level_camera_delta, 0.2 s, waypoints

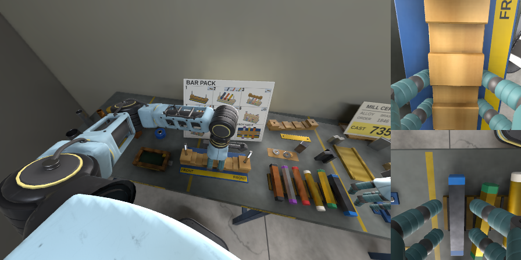R 567 487 105, 0 100 0, -98 0 21, 29, tips 19 -22 131, 19 23 131, -19 23 131, -19 -22 131. L 72 466 235, -1 100 1, -14 0 -99, 43, tips 19 29 130, 19 -30 131, -19 -30 131, -19 29 131. Base. Head 29 50. Camera 579, 0 76 64, 100 0 0

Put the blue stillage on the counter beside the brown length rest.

R500499499500500500499t500500500i500500499m500500499r500500500 L540520478500492499485t500467486i500549472m500549472r500451472 B500500500
